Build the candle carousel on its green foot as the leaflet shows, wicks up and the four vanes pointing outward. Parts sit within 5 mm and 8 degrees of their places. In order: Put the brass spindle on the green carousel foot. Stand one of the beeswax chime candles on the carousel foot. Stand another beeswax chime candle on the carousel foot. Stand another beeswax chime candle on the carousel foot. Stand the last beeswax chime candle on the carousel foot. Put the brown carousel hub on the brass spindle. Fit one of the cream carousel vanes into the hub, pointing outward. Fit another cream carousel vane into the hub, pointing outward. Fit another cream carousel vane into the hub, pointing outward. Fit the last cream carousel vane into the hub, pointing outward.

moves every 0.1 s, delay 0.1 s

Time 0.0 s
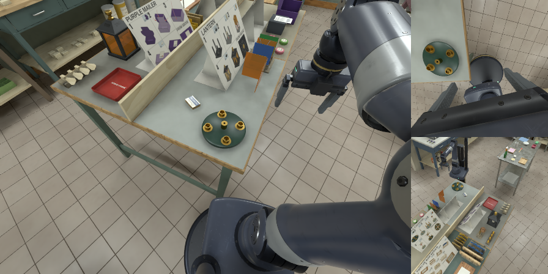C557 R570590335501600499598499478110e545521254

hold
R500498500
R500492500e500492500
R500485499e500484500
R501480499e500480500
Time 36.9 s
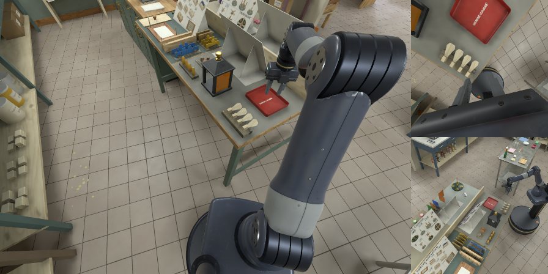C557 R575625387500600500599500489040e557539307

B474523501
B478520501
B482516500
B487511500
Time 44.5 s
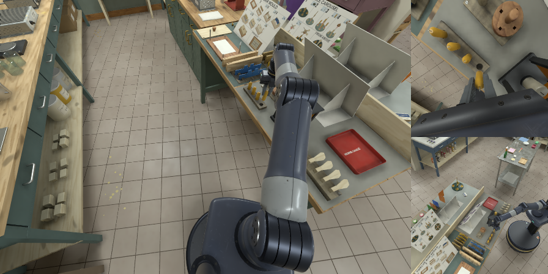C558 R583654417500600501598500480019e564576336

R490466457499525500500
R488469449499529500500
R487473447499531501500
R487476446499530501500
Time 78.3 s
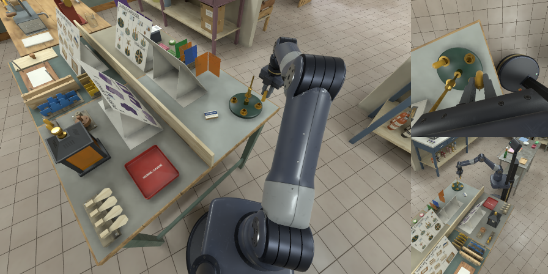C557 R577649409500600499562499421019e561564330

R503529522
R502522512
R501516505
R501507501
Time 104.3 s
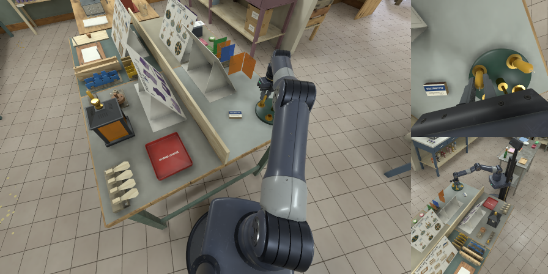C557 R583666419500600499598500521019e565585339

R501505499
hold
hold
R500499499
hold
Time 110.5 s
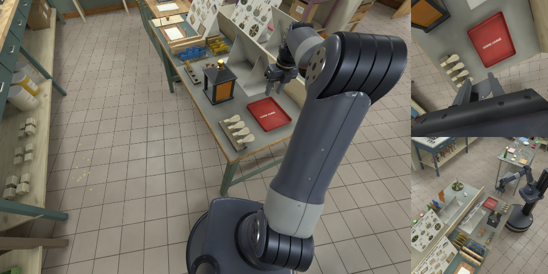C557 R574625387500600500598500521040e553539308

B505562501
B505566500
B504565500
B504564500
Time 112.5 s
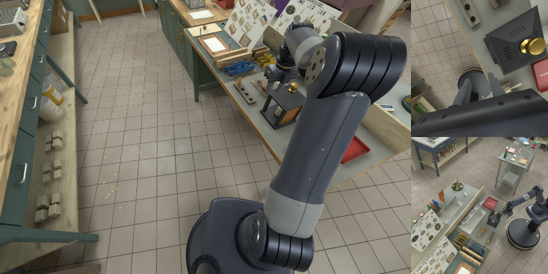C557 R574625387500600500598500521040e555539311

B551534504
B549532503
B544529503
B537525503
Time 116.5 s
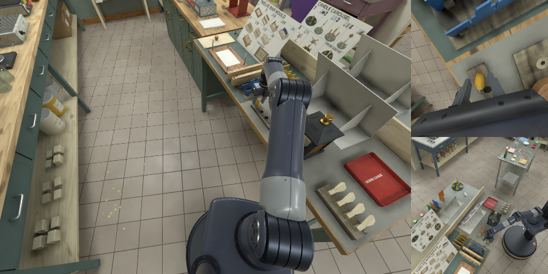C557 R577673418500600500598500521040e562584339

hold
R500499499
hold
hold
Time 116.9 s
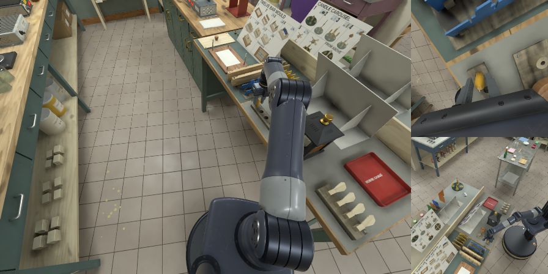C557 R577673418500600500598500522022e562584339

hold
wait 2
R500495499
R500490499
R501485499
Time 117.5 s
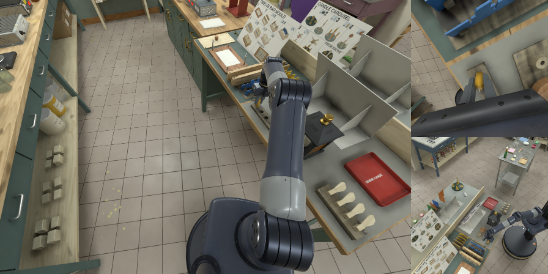C557 R577671418500600500598500522019e562583339

R501482499
R500479499
R500477497
R499473489500502500500
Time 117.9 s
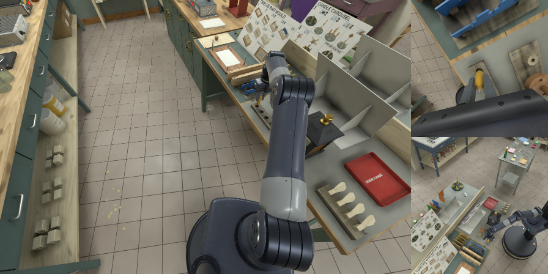C557 R577664418500600500598500522019e561579337

R498470478500505500500
R496470467500507500500
R495470458499509500500
R495471453499511500500
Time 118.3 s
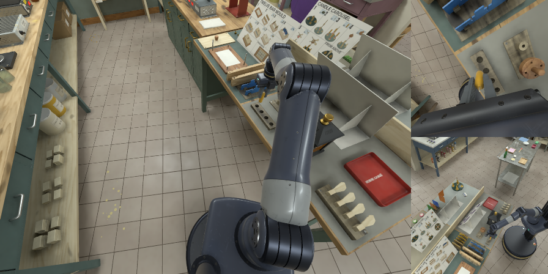C557 R576651407500600501599500513019e560558326

R495472452499512500500
R495473452499512500500
R495473453499511501500
R495476457499509501500
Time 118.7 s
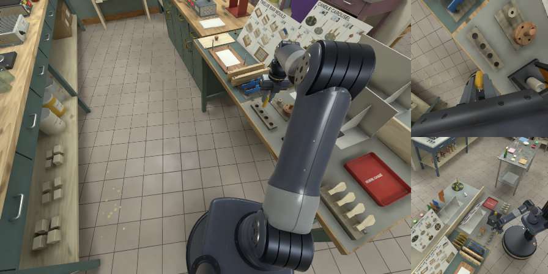C557 R573639387500600500600500496019e557540309

R497481465500506500500
R498486474500504500500
R498490482
R499495491499500500500
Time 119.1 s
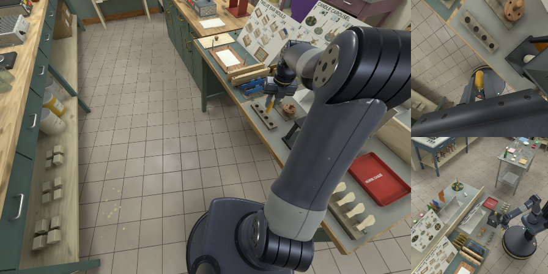C557 R572631373500600501599500487019e555533298

hold
hold
hold
hold
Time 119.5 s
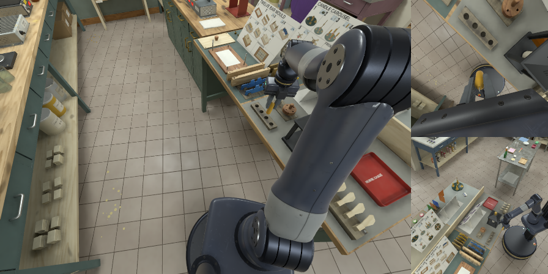C557 R571630372500600500599500488019e555533298

B498499500
B491494500
B482488500
B473482500
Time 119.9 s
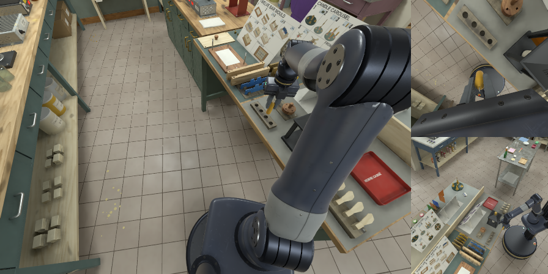C558 R571630372500600500599500488019e555533297

B464477499
B457472499
B452468500
B449466500
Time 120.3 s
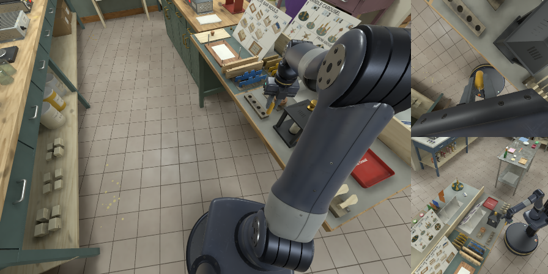C557 R571630372500600500599500488019e555533297

B446464499
B447465499
B448466500
B451468500
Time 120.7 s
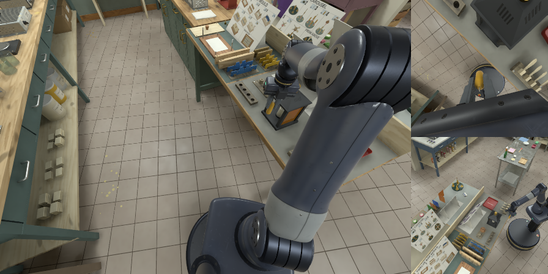C557 R571630372500600500599500488019e555533298

B455471499
B463476499
B469480500
B478485500
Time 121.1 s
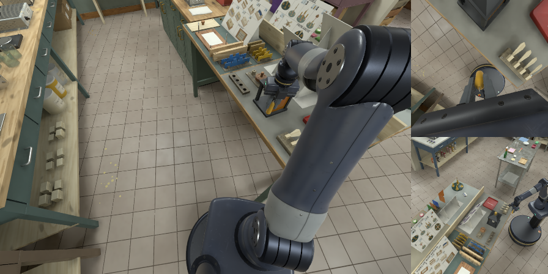C557 R571630372500600500599500488019e555533298

B488492500
B496496500
B500492499
B500482499
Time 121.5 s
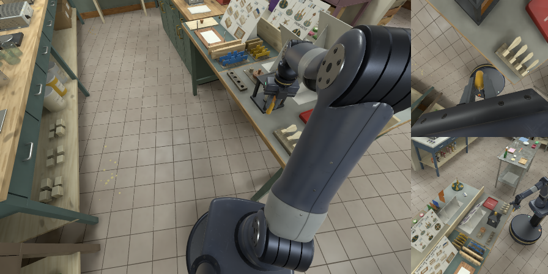C557 R572630372500600500599500488019e556533297

B499470498
B499460497
B500453496
B500446496
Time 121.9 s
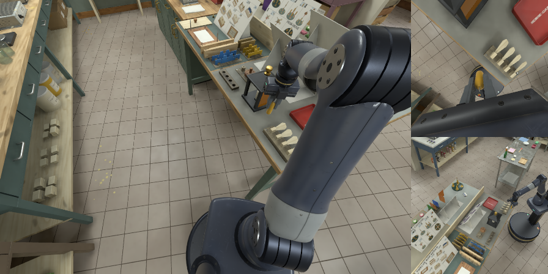C557 R572630372500600500599500488019e556533298

B499440496
B498435495
B499434495
B499434495
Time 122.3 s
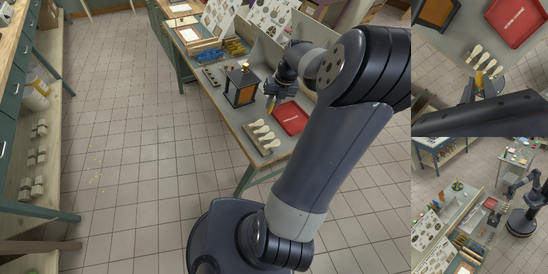C557 R571630372500600500599500488019e555533298

B499437495
B499441495
B499446496
B499455497
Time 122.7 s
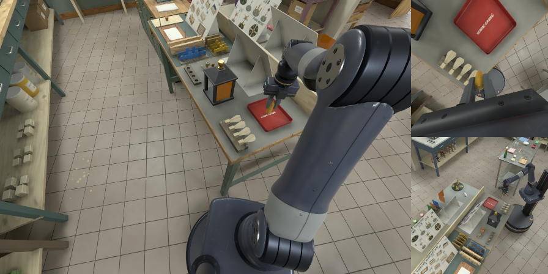C557 R571630372500600500599500488019e554533298

B500463497
B500473498
B500483499
hold
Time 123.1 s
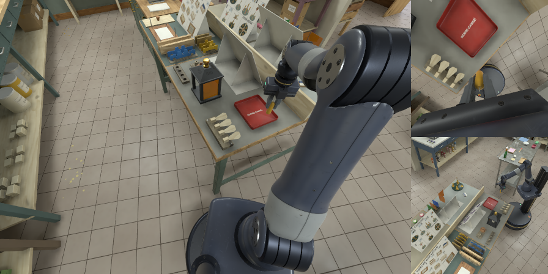C557 R571630372499600500599501488019e554533298

B504496498
B512492495
B520485492
B527479488
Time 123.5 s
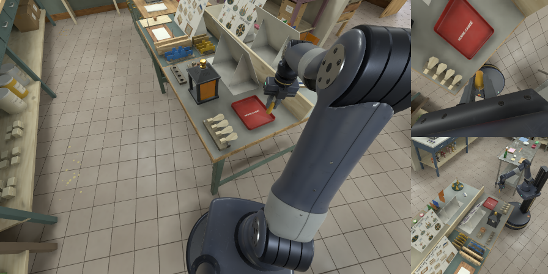C557 R572630372500600500599500488019e556533298

B533474486
B539469483
B544466481
B547463480
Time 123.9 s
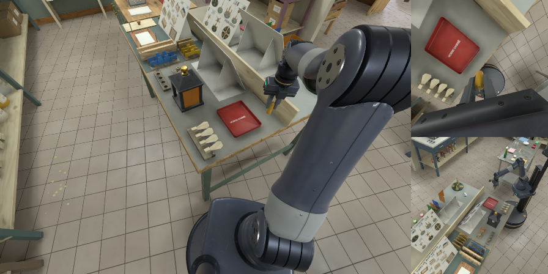C557 R571630372500600500599500488019e555533298

B552460478
B552459478
B553458477
B551460478
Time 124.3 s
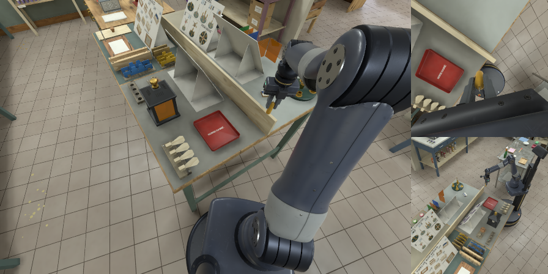C557 R571631372500600500599500488019e555533297

B550460478
B547463480
B542467482
B538470483
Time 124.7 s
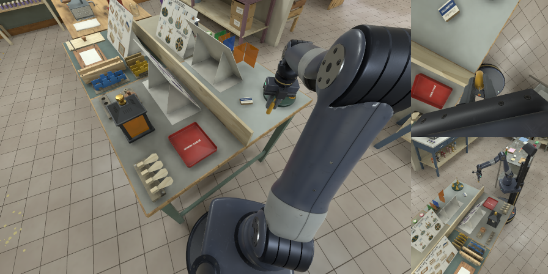C557 R571630372500600500599500488019e555533297

B532475486
B526480489
B518486493
B510492496
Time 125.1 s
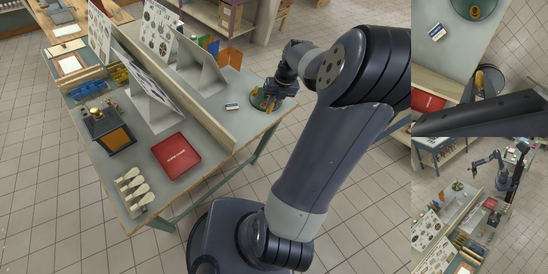C558 R571631372500600500599500488019e554533297

hold
hold
R502499509 B500500500
R506500522
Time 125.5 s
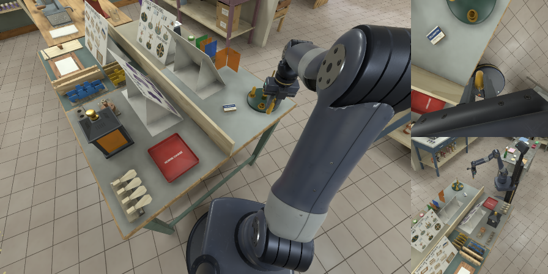C557 R572630374500600500599500488019e556533299

R510510536
R512520545
R512527548
R512529548
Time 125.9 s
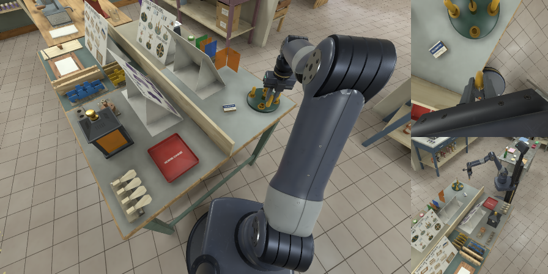C557 R576638392500600499599500488019e559546315

R512531546
R511533543
R509532535
R507529527
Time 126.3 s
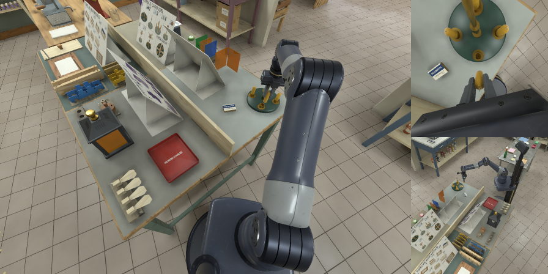C558 R581653410500600499599500488019e563567331

R505523517
R503517508
R501508502
hold
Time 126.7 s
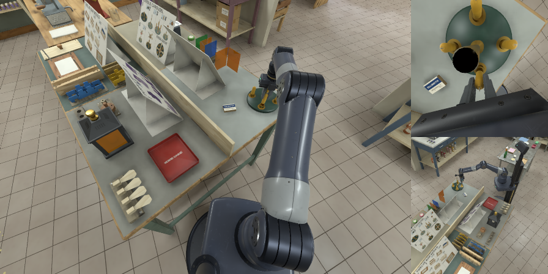C557 R582660415500600500599500488019e564576336

R500499499
hold
hold
R501502499
R501505500501500500500
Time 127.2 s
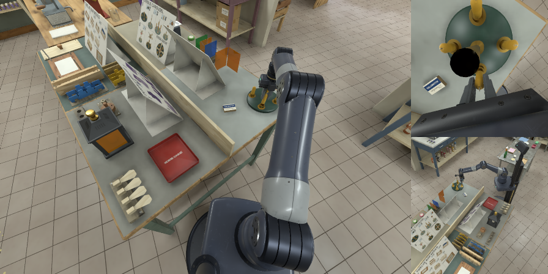C557 R583661415500600500599500488019e564576336

R501505500
R501504499
R501506499
R500508499
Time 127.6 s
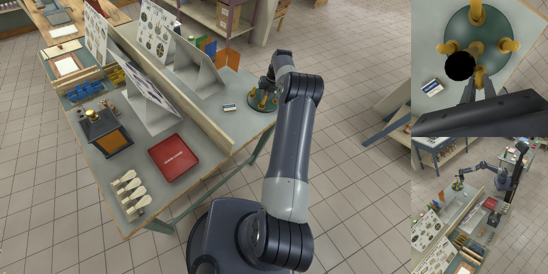C557 R583664415500600501599500488019e564577336

hold
hold
hold
R500503499
R500506499
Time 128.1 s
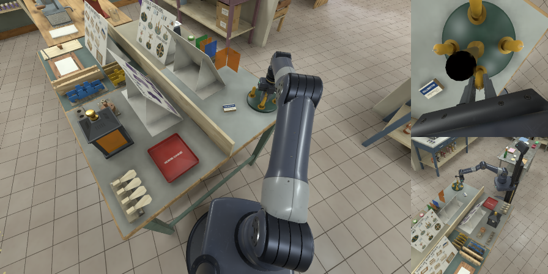C557 R583665415500600501599500488019e564578337

R501507499
R501505499
hold
R500500499
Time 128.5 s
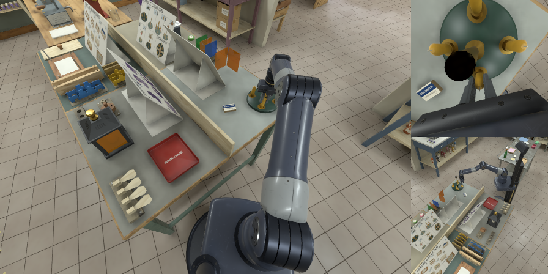C557 R583668415500600500599500488019e565579337

hold
hold
R500500499500500500521
hold
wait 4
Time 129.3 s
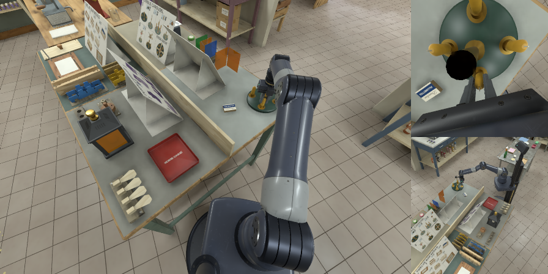C557 R583668415500600500599500488021e564579337

hold
hold
hold
hold
R501492499
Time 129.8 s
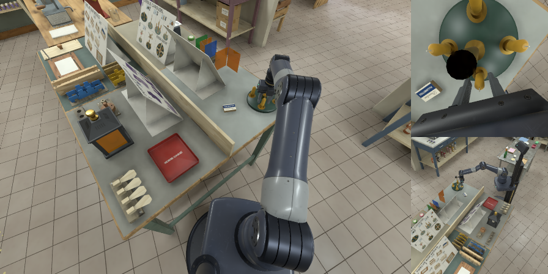C557 R583668415500600500599500488040e564579337

R500481499
R500471499
R500464499
R499461495500501500497
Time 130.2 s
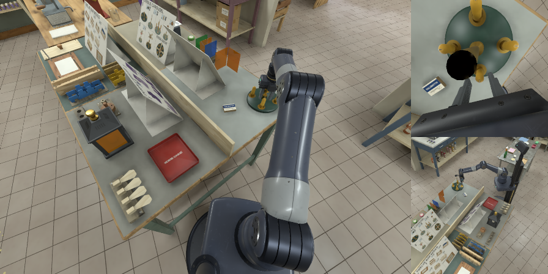C557 R583657415500600501599500488040e564575335

R498463490
R496464483
R494461476
R492458472500501500500
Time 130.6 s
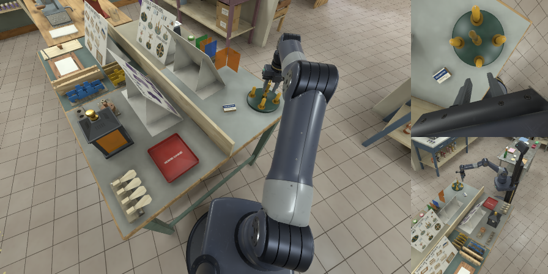C557 R581641409500600501599500487037e562561327

R491458470499502500500
R492460469
R492460468
R492463470499501500500
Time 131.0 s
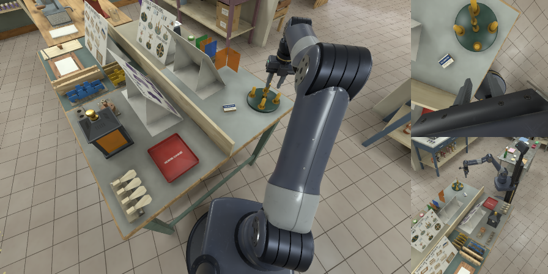C557 R577622396500600500599500485037e559545314

R493468475
R495474480
R497482485
R498489491
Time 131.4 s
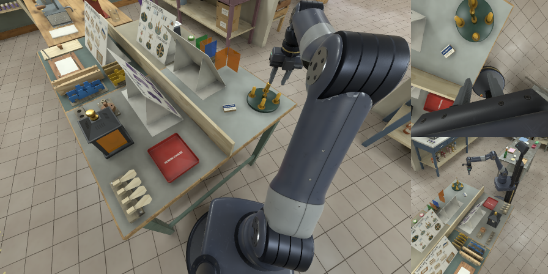C557 R575611388500600500599500484037e557538305

hold
R500499499
hold
hold
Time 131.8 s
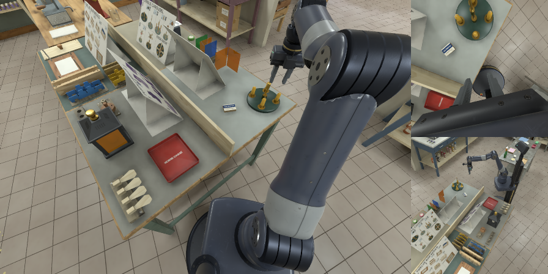C557 R574610387500600499599500484037e556537304

B498501500
B493505500
B486510500
B478515501
B470520501
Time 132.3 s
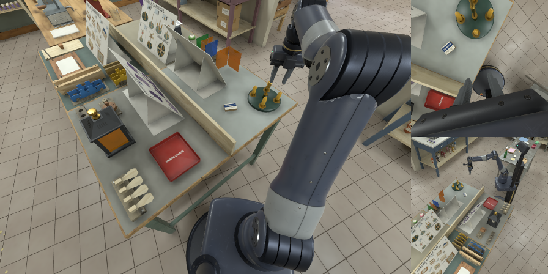C558 R574610386500600499599500484037e554537303

B464525501
B460529501
B454532501
B449535501
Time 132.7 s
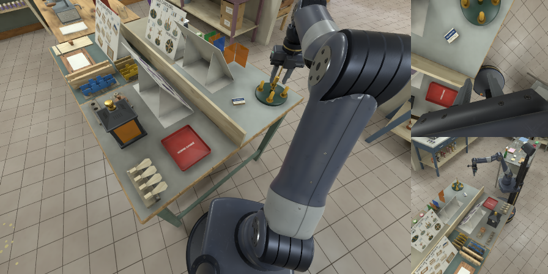C558 R574610387500600499599500484037e554537302

B447537501
B446537501
B445538502
B444538502
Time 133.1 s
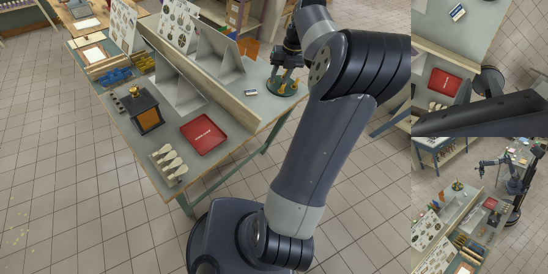C557 R574610387500600499599500484037e553537302

B446537501
B447537501
B450535501
B456530501
